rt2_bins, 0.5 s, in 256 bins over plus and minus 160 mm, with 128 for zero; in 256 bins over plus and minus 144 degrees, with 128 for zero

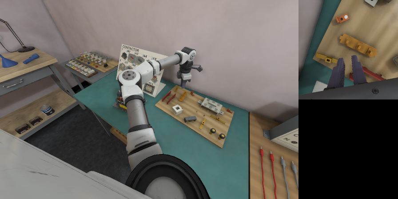R 847 -10 101, 7 -11 -99, -92 -38 -2, 16. Base. Head 20 47. Camera 245 27 551, 64 23 -73, 34 -94 0

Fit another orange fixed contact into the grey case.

0 157 73 103 126 128 135 218 128 128 128 128 128
